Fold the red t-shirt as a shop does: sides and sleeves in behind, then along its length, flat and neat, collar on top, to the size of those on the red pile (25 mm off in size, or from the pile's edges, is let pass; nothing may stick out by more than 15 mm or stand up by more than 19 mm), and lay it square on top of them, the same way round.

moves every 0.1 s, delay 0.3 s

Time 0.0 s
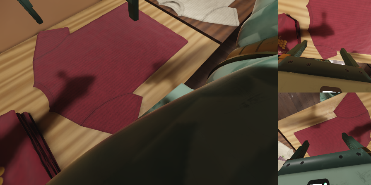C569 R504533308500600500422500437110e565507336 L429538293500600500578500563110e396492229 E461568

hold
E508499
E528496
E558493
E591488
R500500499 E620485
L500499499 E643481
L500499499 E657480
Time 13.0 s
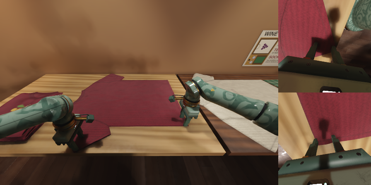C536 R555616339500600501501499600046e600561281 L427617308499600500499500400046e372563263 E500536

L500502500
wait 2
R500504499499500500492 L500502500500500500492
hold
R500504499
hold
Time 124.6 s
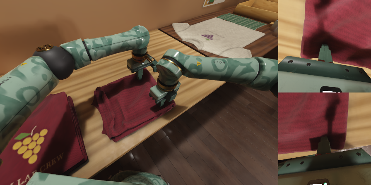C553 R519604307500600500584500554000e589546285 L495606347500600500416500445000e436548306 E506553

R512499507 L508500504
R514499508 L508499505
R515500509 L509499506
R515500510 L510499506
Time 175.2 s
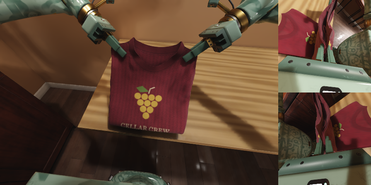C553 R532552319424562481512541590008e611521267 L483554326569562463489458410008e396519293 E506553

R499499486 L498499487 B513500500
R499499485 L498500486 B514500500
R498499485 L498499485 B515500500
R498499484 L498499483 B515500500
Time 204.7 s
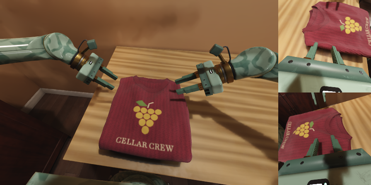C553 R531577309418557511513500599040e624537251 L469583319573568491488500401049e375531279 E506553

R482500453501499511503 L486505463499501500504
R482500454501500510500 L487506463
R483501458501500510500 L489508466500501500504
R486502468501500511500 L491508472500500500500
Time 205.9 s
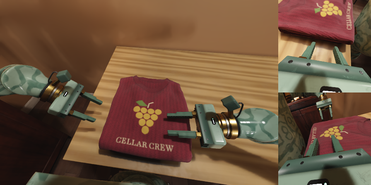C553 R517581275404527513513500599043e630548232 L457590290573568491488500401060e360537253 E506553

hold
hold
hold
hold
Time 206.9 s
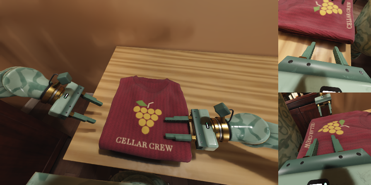C553 R517588275404527513513500599043e629552233 L457591289573568491487500401060e360538253 E506553

hold
hold
hold
R499503499
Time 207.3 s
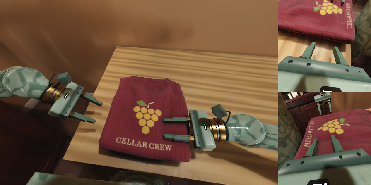C553 R517590275404527512513500599043e629554233 L457591289573568491487500401060e360538253 E506553

R499505499
R499505500
R500504500
hold
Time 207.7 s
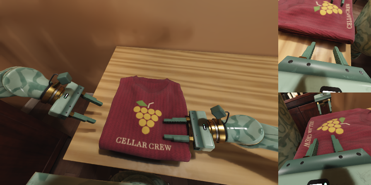C553 R516591275404527513513500599043e629554233 L457591289573568491487500401060e360538253 E506553

hold
hold
hold
hold
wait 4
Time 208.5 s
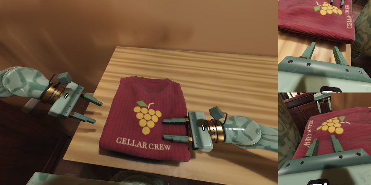C553 R516593275404527513513500599043e629555234 L457591289573568491487500401060e360538253 E506553

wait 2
R500493500
R500486500
R499482499
R499482499
R500482500
R500483500
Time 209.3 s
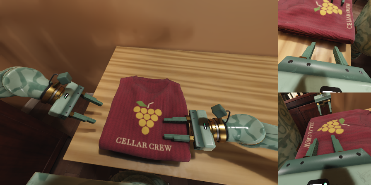C553 R516589275405527513513500599043e629553233 L457591289573568491487500401060e360538253 E506553

R500483500e501489501
R500484500
R500490501
hold
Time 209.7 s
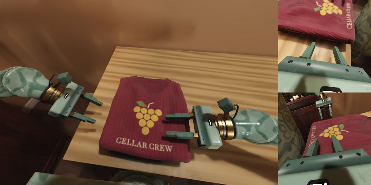C553 R516582275405527512513500599043e630550233 L457591289573568491487500401060e360538253 E506553

hold
hold
hold
B499500500
B490500500
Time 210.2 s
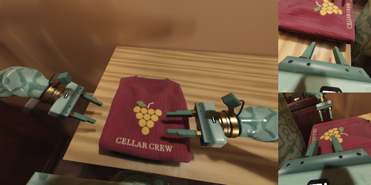C553 R516578275405527512513500599043e630547233 L457591289573568491487500401060e360538253 E506553

R500499499 B476500500
B463500500
B458500500
B465500500
B480500500
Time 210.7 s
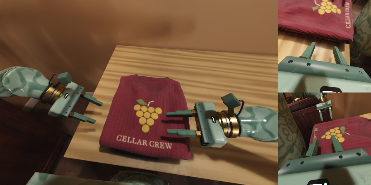C554 R516579275405527512513500599043e630546232 L457591289573568490487500401060e360537252 E506553

hold
hold
hold
L500499498
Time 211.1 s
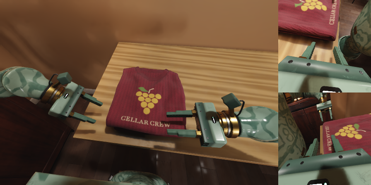C553 R516578276405527513513499599043e630547234 L457590289573568491488501401060e360538254 E506553

hold
hold
hold
hold
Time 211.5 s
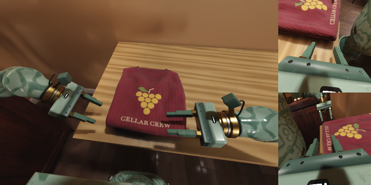C553 R516578275405527513513500599043e630547233 L457591289573568491487500401060e360538253 E506553

R502500501500500500497 L502490499500500497493
R504500503500500500494 L505481498499500494487
R505500503 L507479498499500492500
R504501503500500500497 L508482497499500491493
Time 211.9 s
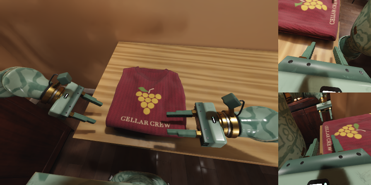C553 R516578275405527512513500599043e630547233 L457591289573568491487500401060e360538253 E506553

R504502503 L510486497499500491500
R505501503500499500496 L511490497499500492494
R506501503 L514494497499500491500
R507502503500500500496 L517496496499500489494
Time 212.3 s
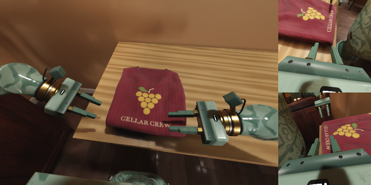C553 R518579277405527513513500599034e630547232 L459583288579560490488500401040e359538251 E506553

R507502503 L521498496498500488500
R506502502500500500496 L522498496498500488494
R506503502 L521498496499500488500
R505504502 L517500497499500489500
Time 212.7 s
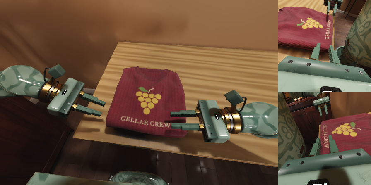C553 R520579278404527512512500599026e631547231 L465580287587549489488500401028e360538253 E506553

R503509501 L512506498
R502514500 L508513499500500497500
R501518500 L505518499
R501519500 L503520499
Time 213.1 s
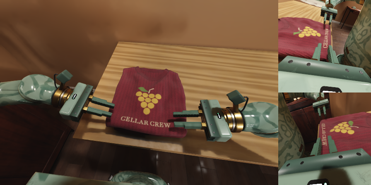C553 R523581279404527512512500599022e631547229 L474580286593534488487500401022e362541259 E506553

R500518499 L502518499
R500515499 L501515499
R500511499 L500511500
R500508500 L499507500
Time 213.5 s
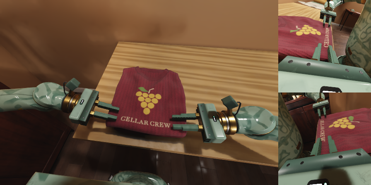C553 R524588279404527512512500599022e630550230 L476587285594531488487500401022e364544262 E506553

hold
L500501500
hold
hold
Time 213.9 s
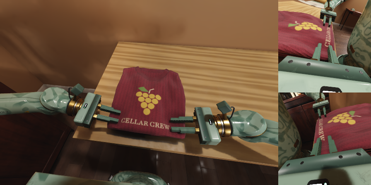C553 R524593279404526512512500599022e630553231 L477592285594531488487500401022e365546264 E506553

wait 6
R500494500 L500494499
R500487500 L500488499
R500483499 L500485499
R500483500500500500506 L499484500500500501509
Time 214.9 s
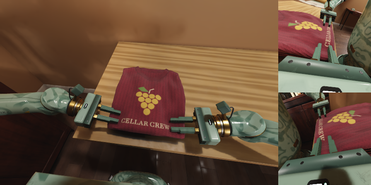C553 R524593279404527512512500599022e630553231 L477592285594531488487500401022e365546264 E506553

R499481505 L492483502500500506500
R499480511500500500506 L483484504501500511509e494480488
R499482517 L477487505502500513500e493481484
R499486522 L475490507502500513510
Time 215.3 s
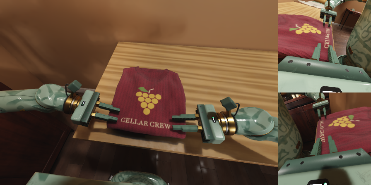C553 R524587279404527512512500599028e631550230 L476587285594532488488500401031e364544262 E506553

R499492527 L477497507501500512500
R500498530500500500505 L481504506501500510510
R501501533e493502523 L484509506501500508500
R501502536500501500503 L486511506501500508510
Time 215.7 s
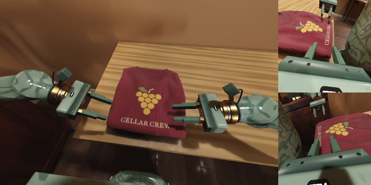C553 R523580286404527512512500599034e630548234 L468581288587547489488500401050e361537256 E506553

R501502536 L487513505501500508500
R502503533500500500503 L489513504501500508510
R502503525 L492511503501500508500
R501504518 L495509502501500507503
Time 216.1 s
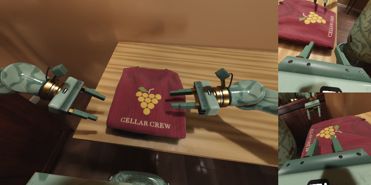C553 R523579300404527512512500599042e627549243 L461584290581558490488500401070e360537253 E506553

R501509510 L497506501501500505500
R501514504 L499504500501500502504
R501520502 L500502499
R500523501 L500502499500500500503
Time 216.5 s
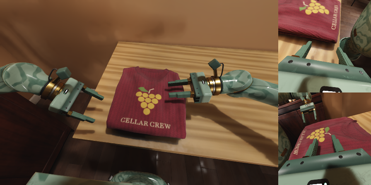C553 R524580311404527511512501599045e623551250 L457589292574567491488500401083e360536254 E506553

R500521500
R500516500
R500509500
hold
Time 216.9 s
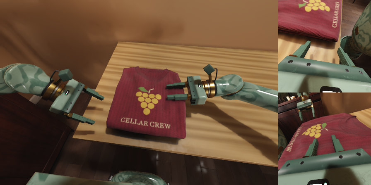C553 R524588312404527512512500599045e622556251 L457590292573568491488500401090e361536255 E506553

hold
L500500500
hold
hold
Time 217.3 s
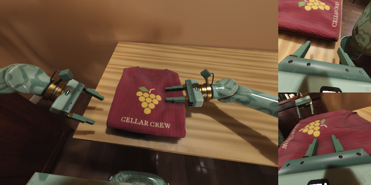C553 R524592313404526512512500599045e621558252 L457590292573568491488500401090e361536255 E506553

R501493499
R501485500e503488500
R500480500
R500479500
R501480499
R502482499500500500508
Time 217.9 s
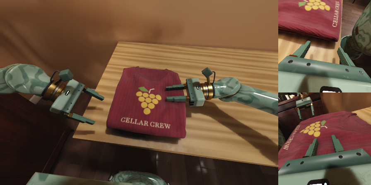C553 R524590313404527512512500599045e621556252 L457590292573568491488500401090e361536255 E506553

R505484498500500497500
R509485497500500495510
R514485495499500494500
R519486493499500493508
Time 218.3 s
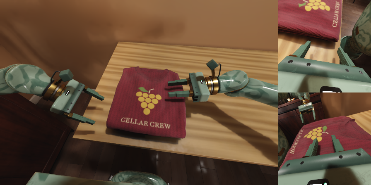C553 R525582313404527512512500599053e623552251 L457591292573568491488500401090e361536255 E506553

R525487492499500493500
R529488490499500493509
R533489489500500493500
R533490489500499494500
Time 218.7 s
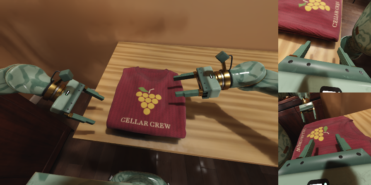C553 R530576311407535512513500599071e626545247 L457591292573568491488500401090e361536255 E506553

R521494493499499496500
R508498497
hold
hold
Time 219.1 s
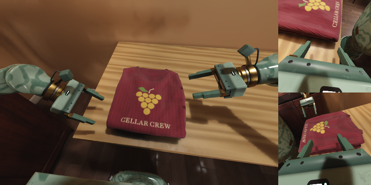C553 R544571306411544512513499599080e630540238 L457591292573568491488500401090e361536255 E506553

R507495495500500498510 L495490499500500500505
R515491491500500495520 L489481500500500500510
R519489488500500493500 L485476501
R520490488499500492500 L484475502500500501500
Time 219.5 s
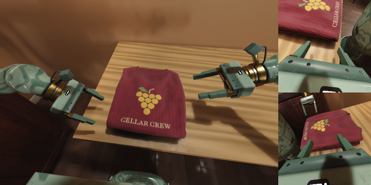C553 R546571306412546511512500599080e630540236 L457591292573568491488500401090e361536255 E506553

R522490487498500491500 L482474503500500504500
R524489485498500490500 L481473504501501508500
R526488484499499489500 L479472504501501510500
R527489483499499488500 L477471504501500510500
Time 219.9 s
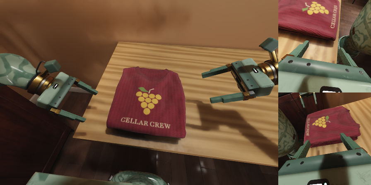C553 R553567302416553511513500599100e631538230 L451582292572569492488500401100e359537249 E506553

R529488482499499488500 L475469505501500510500
R528489482498500489500 L476470505501500510500
R518493488 L485480503501500507500
R507497495
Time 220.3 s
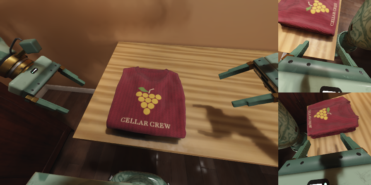C553 R564563295425566510513500599100e632536223 L442570294563577492488500401100e358535247 E506553

R501499499500499499500
hold
R499500500
hold
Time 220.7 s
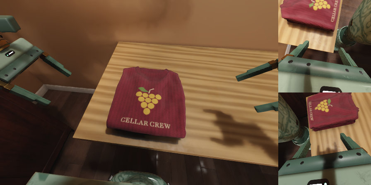C553 R571560290432573509513500599100e633535218 L436562296556583493488500401100e358533247 E506553

hold
hold
hold
hold
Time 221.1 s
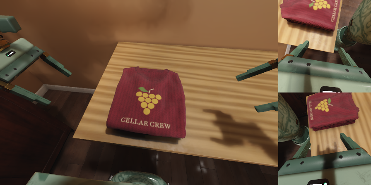C553 R571560290432573509512500599100e633535218 L436562296556583493488500401100e358533247 E506553

L500499500
hold
hold
hold
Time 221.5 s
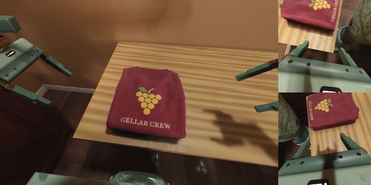C553 R571560290432573508512500599100e633535218 L436562296556583493488500401100e358533247 E506553

hold
hold
hold
hold
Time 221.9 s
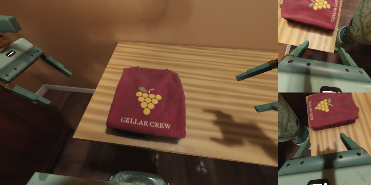C553 R571560290432573508512500599100e633535218 L436562296556583493488500401100e358533247 E506553

done
